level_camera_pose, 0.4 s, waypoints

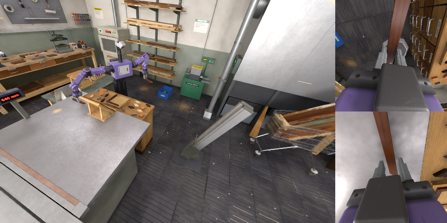R -1082 1025 1336, 0 100 0, 39 0 92, 36. L -284 864 1864, 0 100 0, -70 0 -72, 24. Base. Camera 1115, 6 64 77, 100 -10 0
R230756584500600500539500592036 L429716716500600500430500428024 B500500500

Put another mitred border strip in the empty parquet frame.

R229760584500600500540500592036 L429716716500600500429500429014
